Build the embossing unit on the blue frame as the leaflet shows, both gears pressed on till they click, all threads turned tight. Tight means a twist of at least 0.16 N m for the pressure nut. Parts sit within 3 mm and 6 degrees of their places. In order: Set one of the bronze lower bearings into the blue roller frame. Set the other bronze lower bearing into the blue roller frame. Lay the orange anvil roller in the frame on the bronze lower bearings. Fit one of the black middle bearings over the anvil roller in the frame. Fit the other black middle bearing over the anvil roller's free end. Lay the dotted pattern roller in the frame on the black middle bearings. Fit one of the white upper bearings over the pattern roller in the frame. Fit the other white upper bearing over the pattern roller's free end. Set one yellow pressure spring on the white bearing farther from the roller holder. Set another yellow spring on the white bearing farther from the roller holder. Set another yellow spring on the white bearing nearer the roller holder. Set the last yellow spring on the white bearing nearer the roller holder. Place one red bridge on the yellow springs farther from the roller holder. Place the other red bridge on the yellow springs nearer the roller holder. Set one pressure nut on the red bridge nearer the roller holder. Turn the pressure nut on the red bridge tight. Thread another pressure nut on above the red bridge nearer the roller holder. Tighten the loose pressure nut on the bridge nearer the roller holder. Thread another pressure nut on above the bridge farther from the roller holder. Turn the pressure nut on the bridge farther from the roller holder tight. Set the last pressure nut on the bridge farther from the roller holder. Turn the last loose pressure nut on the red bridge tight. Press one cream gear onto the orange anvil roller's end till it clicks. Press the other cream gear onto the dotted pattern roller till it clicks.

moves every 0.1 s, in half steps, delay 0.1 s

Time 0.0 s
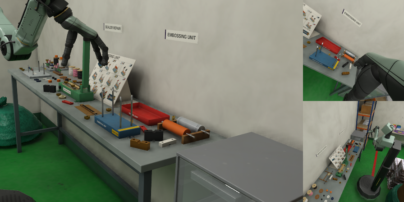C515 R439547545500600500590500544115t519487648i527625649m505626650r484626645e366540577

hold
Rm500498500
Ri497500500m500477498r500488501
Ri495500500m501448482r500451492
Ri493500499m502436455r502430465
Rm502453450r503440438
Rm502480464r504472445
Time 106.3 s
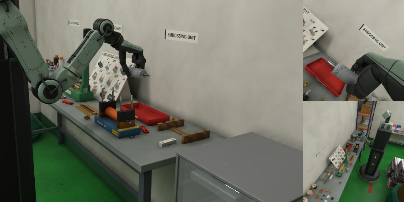C515 R478570624517598509576482562037t520527649i531583650m509583649r487551568e397579562

R439554451489508519500
R450558460491508516500
R467566475493506510500
R484568486495502507500
R493560495
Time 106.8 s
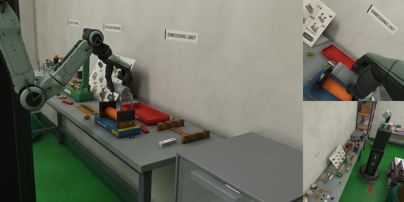C515 R463588612502600500582498557037t520527649i531583650m509583649r487551568e384584553

R496542498
R498516499
hold
R498492499
hold
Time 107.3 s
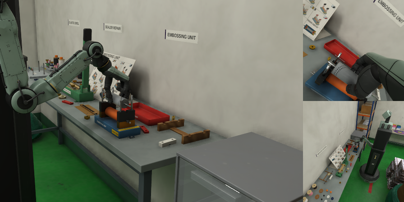C515 R462599612501600499582500557037t520527649i531583650m509583649r487551568e379585549

R500496500
R499504502499502497500
R499514502497502497500
R497522501496502498500
R500522500
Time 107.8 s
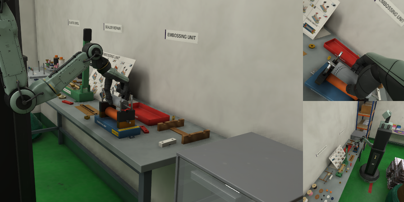C515 R463602612502600498583500556037t520527649i531583650m509583649r487551568e377585549

R500516500
R498512499t502525493i498487497m499489496
R498506499t500504499i500498499m500498499
Rt501500500i500501500m500501500
Rt501499500i500501500
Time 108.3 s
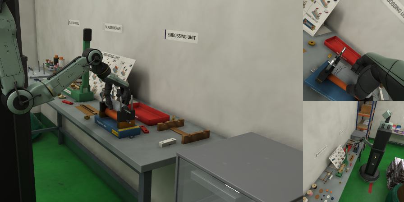C515 R463607612502600497583500555038t520527649i531584650m509584649r487551568e375585547

Ri500501500
R498500499t500499500i500501500m500501500
Rt500497500i500504500m500504500
Rt500493500i500508500m500508500r500498505
Rt500492500i500510500m499511500r500499506
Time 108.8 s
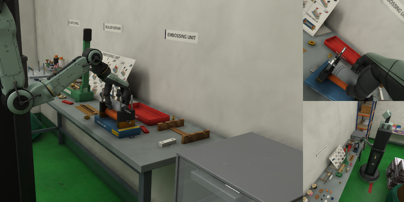C515 R462607612502600497583500555046t520523649i531588650m509588650r487551568e375586547

Rt500495500i500506500m499507500r500500508
Rm499502500r500499507
hold
Rr500499503
hold
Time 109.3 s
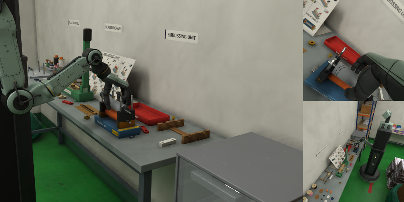C515 R462607612502600497583500555060t520517649i531595650m508596650r487548579e375586547

Rr500500501
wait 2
R500474500
R500448500
R500430500
R500422500
R500426500
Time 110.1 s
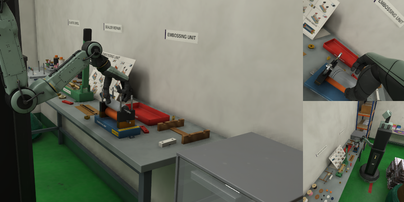C515 R462597612502600497583499555059t520517649i531595650m508595650r487548579e379585550

R500440500
R500466500
hold
hold
hold
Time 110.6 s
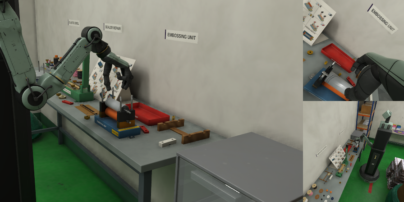C515 R462584612502600497583500555059t520517649i531595650m508595650r487548579e386583555

Ri499501500m500499500
Rt499493501i497509501m499488496
Rt499483501i494520501m499466475
Rt500476500i493521500m500460452
Rt501477498i493517498m500474454
Ri494511497m501490470
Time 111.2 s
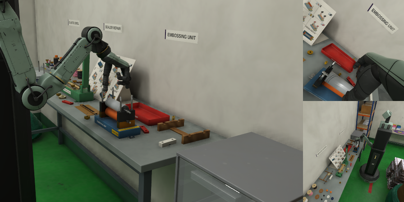C515 R462584612502600497583500555071t519496650i524616651m507556613r487548579e386583555

Rt500494498m501499486
Rm501499493
Rm500500496
Rm500500498
hold
hold
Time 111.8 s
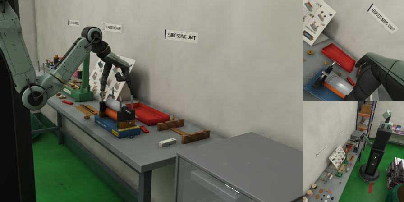C515 R462584612502600497583500555083t520487647i520625648m508553590r487548579e386583555

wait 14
R503498499t500502501i500498501
R526494501501498498500t500509502i500490502
R554490502503496497500t500513501i500487501
R578484497504494495500t500514501i500487501
R594480491503494493500t500510500i500490500
R596482477503494493500t500509500i500490500
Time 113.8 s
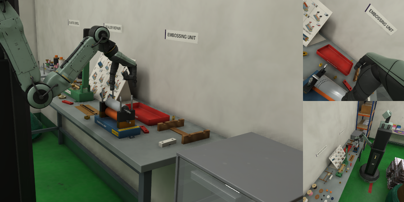C515 R473582612504600499582497558064t520499649i520611650m508553590r487548579e393581557

R592484464505496493500t500510500i500490500
R589486452505498493500t500503500i500498500
R586490444503498493500t500516499i501485499m500500497r500500498
R581496440503498493500t500500499i500498500m500499500r500500501
R575504439504498495500t500501500r500500501
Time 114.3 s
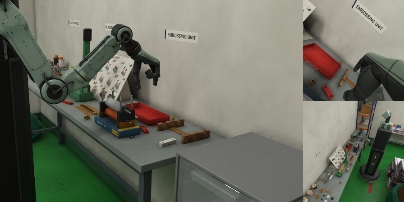C515 R499578602509600503579491561045t520512649i520599650m508553589r487548579e408576555

R564526443502498501500t500498500i499504500m500500501
R555550445501496507500t499500500i500502500
R543570447503496512500t500497500i500504500
R537580446505498513500t500493500i500508500
R529586445505498513500t500490500i500510500
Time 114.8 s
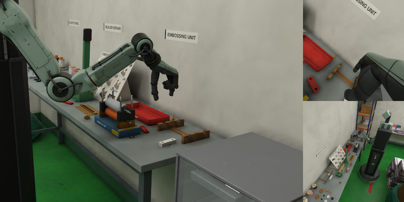C515 R516588586505600506577493563043t519513649i520599650m508552589r487548580e418572548

R523586442505498513500t500489500i500511500
R518582440507500514500t500491500i500508500
R513580440510500513500
R506568446510502511500
R502552457508504508500
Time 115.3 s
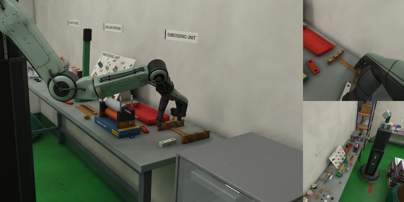C515 R522612571490599513577500564064t519499649i520613650m508553589r487548580e423569540

R500528476
R501508494
hold
R499500502500500500500
hold
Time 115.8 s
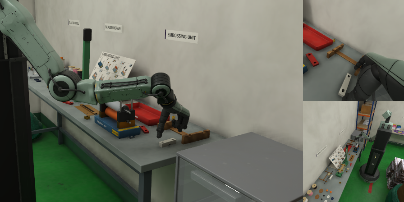C515 R522619565487598516578500563065t519498649i520613650m508553589r487548580e424568537

R498502499
R497514503
R495528507
R495536507500498500500
R495536507
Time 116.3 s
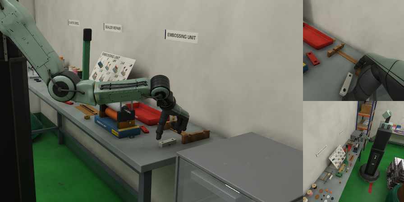C515 R522622566487598516578500563065t519498649i520613650m508553589r487548580e423569538

R496532505
R494526504
R497514503
hold
hold
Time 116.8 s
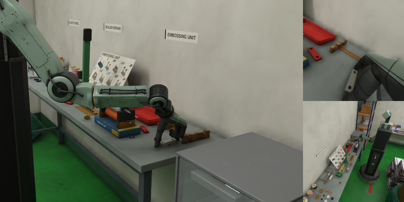C515 R520630567486598516577500564065t519498649i520613650m508553589r487548580e422569538

Rt500502500i500499500
Rt500505500i500496500
Rt500505500
Rt500505500i500496500
Rt500505500i500496500
Rt500505500i500496500
Rt500505500i500496500
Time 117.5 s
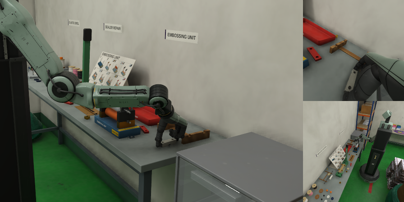C515 R520630567487598516577500564055t519506649i520607650m508553589r487548580e422569538

Rt500505500i500496500
Rt500500501i500501500
Rt500507500i500493500m500500499r500500499
Rt501515500i501485500m500500496r500500496
Rt501522498i502479499
Rm500500496r500500496
Rt501521498i502478499m500500496r500500497
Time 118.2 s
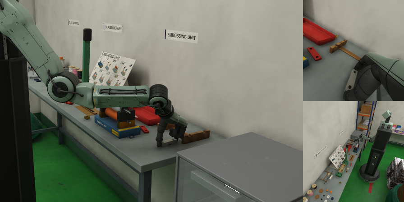C515 R520630567487598516577500564049t520510649i520604650m508553586r487548576e422569538

Rm500500496r500500497
Rm500500496r500500497
Rm500500496r500501497
R500496500
R500482500m500500497r500501497
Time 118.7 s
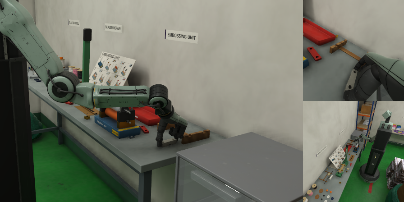C515 R520630567487598516577500564049t520510649i520603650m508553579r487549572e422569538

R500464500
R498440505m500501498r500501497
R494420513499500497500
R485408524500502496500
R474404534501502494500r500501499
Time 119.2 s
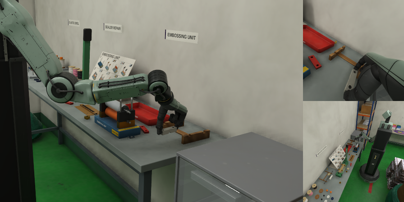C515 R520614569489598516577499563049t520510649i520603650m508554576r487550568e421570539

R464406537501502494500
R457408538501504494500
R450412539501504494500
R442418538502504495500
R430438539503504499500
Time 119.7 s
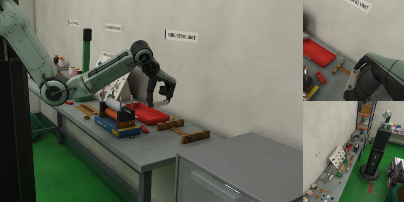C515 R509589579497599516579493560049t520510649i520603650m508554576r487551567e414574543

R420458541500502504500
R412474542500502509500
R406488539501502512500
R410498535501502513500
R420504528501502512500
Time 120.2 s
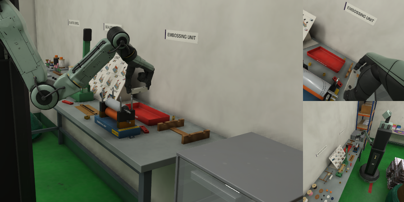C515 R485580590493598517582496557049t520510649i520603650m508554576r487551567e403579547

R446512518501500507500
R473518508500500504500
R489514504500500504500
R497506501
hold
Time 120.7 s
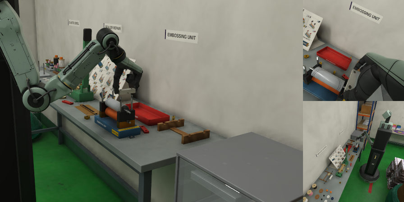C515 R475583593488598518582500557049t520510649i520603650m508554576r487551567e394582547

hold
R500500500
R500504500
R500510500
R498512499500502500500
R498510499
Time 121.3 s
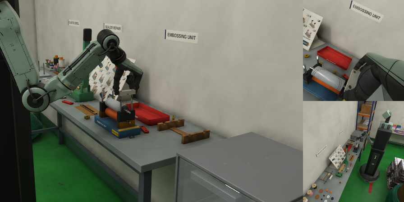C515 R475584593488598518582500557049t520510649i520603650m508554576r487551567e394582547

R500510500
R500510500
R500512500
R500512500
R498510499
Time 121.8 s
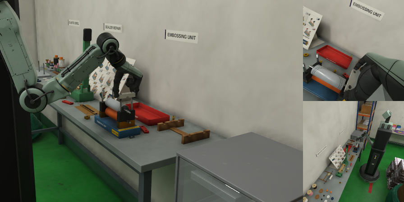C515 R475587593488598518583500556049t520510649i520603650m508554576r487551567e391583546

R498510499
R500512500
R500512500
R500510500
R500510500
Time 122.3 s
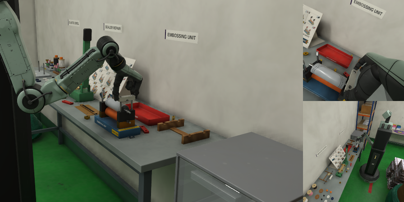C515 R475590593488598518583500556049t520510649i520603650m508554576r487551567e390583546

R498510499
R500500500500500500500
hold
hold
hold
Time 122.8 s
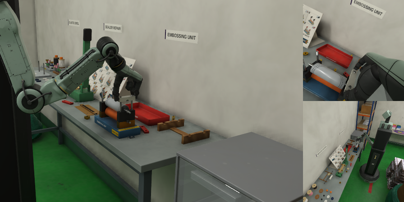C515 R475591593488598518583500556049t520510649i520603650m508554576r487551567e389583546

hold
hold
R502498496497502501500
hold
R503498499
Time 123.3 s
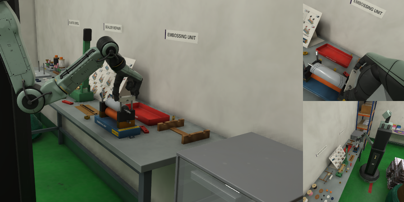C515 R475591593488598517583500555049t520511649i520604650m508554576r487551567e389583546

hold
R501498503
R500500504
R497500503t502521498
R494500499
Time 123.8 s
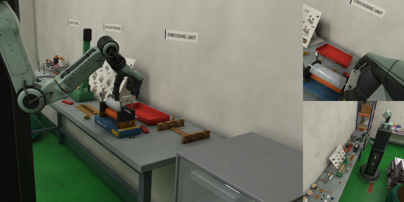C515 R475590593488598517583501555049t520510649i520603650m508554576r487551567e390583546

R495500498
R497500497
R499500497
R501500498
hold
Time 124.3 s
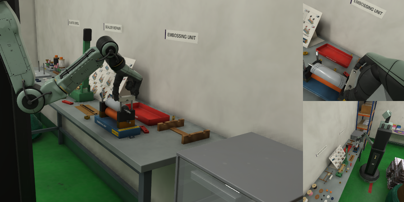C515 R474590593488598517583500555049t520511649i520604650m508554576r487551567e389583546

hold
hold
R500502500
R500506500
R500508500
R500506500
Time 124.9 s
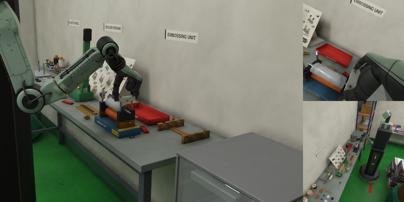C515 R475591593488598517583500555049t520511649i520604650m508554576r487551567e389583546

hold
hold
R500518500
R500534500
R498540499
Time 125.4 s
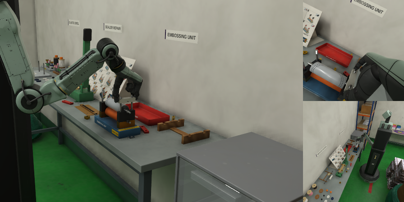C515 R475593593488598517583500555049t520511649i520604650m508554576r487551567e388584546

R498534499
R500526500
R500516500t501515499i501484499
Rt500505500i500495500
Rt500499500i500501500
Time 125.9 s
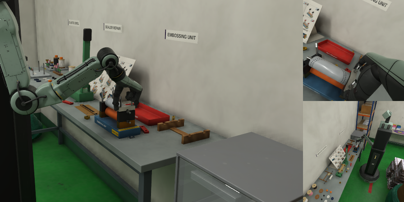C515 R475602593488598517583501555049t520511649i520604650m508554576r487551567e384585545

hold
hold
Rt500499500i500501500
Rt500497500i500503500
Rt500491500i500507500m500499504r500499504
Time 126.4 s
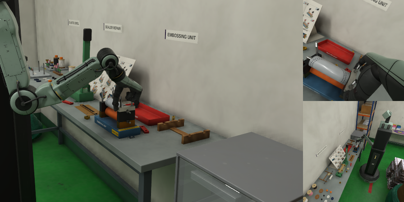C515 R475602593488598517583500555052t520509649i520606650m508554576r487551567e384585545

Rt500490500i500509500m500499508r500497507
Ri500506500m500498509r500498509
Ri500501500m500500507r500499507
Rt499500500m500500505r500500505
Ri499498500r500500503
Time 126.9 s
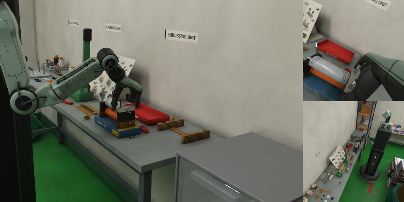C515 R475602593488598517583500555066t520498649i520615650m508552586r487549576e384585545

Ri500499500m500500502
Rr500500501
Rm500500501
hold
R501496498
R504472495
R506444492500498500500
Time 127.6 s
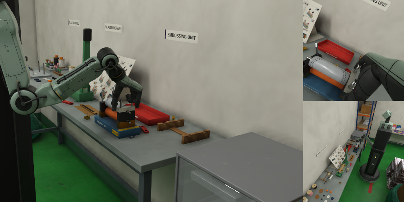C515 R475601593488598517583501555065t519499649i520613650m508552589r487549579e384585545

R507426490501496498500
R502422495499492497500
R491434505496484494500
R479450517496478489500
R472462525496472485500
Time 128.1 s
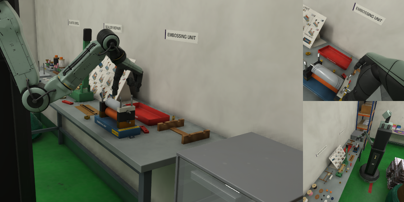C515 R475582592491599515578497563065t519499649i520613650m508552589r487549579e394582547

R468470527497468483500
R463480525496468485500
R454494521494468489500
R437514514494466493500
R423532505493464497500
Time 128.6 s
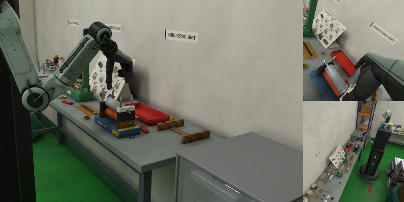C515 R464577598502600509555492583065t519499649i520613650m508552589r487549579e392582548

R415540500493464497500
R415542500494466499500
R423538510494466499500
R435534524495464496500
R448530543498464495500
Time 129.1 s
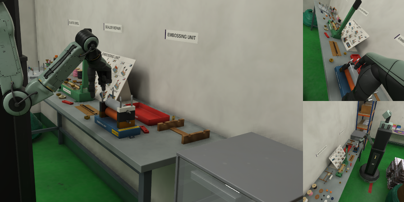C515 R442588600504600503523496597065t519499649i520613650m508552589r487549579e377586544

R458528556498464495500
R460526561501464494500
R459526563501464494500
R455528561501464492500
R452528560501466492500
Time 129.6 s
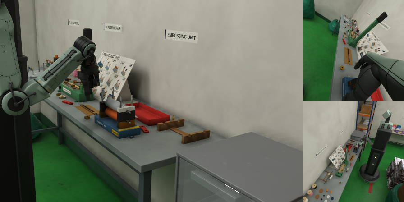C515 R430595615510599503488498599065t519499649i520613650m508552589r487549579e373586545

R450528559501466492500
R453526562503464493500
R464526567504466491500
R475526572505468489500
R484522572504472491500
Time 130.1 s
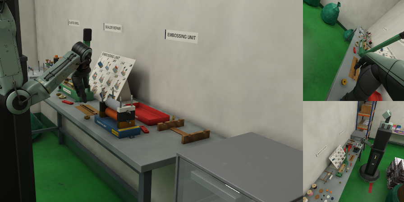C515 R418603633517598509456500590065t519499649i520613650m508552589r487549579e373586547

R491516560503478493500
R497508536504488495500
hold
hold
hold
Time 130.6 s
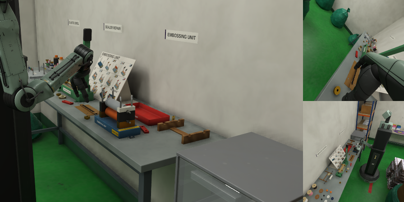C515 R416606644520597513444500583065t519499649i520613650m508552589r487549579e376585553

hold
B497500500
B491500500
B485500500
B480500500
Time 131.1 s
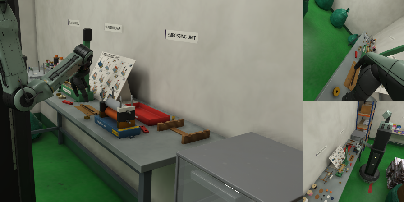C515 R415606645520597514444500583065t519499649i520613650m508552589r487549579e375585554

B474500500
B468500500
B463500500
B458500500
B454500500
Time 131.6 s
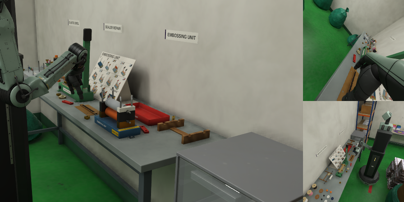C515 R405606660520597514444500583065t519499649i520613650m508552589r487549579e366585567

B450500500
B446500500
B443500500
B441500500
B438500500
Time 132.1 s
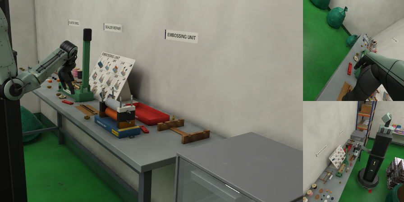C515 R388606684520597514444500583065t519499649i520613650m508552589r487549579e350585591

B437500500
B437500500
B436500500
B436500500
B437500500
